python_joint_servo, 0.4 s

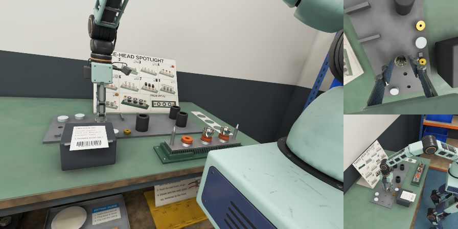R joints -37 55 -21 76 22 53 101, 577 250 52, 0 0 -100, -100 0 0, 50. Torso joints 363. Base. Camera -35 293 291, 83 -45 -33, -42 -90 15
arm.servo_j([-0.653, 0.962, -0.373, 1.325, 0.380, 0.927, 1.768])
arm.gripper.move(0.050)
torso.move(0.363)
base.move(0.000, 0.000, 0.000)

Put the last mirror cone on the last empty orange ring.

arm.servo_j([-0.653, 0.968, -0.369, 1.337, 0.384, 0.904, 1.764])
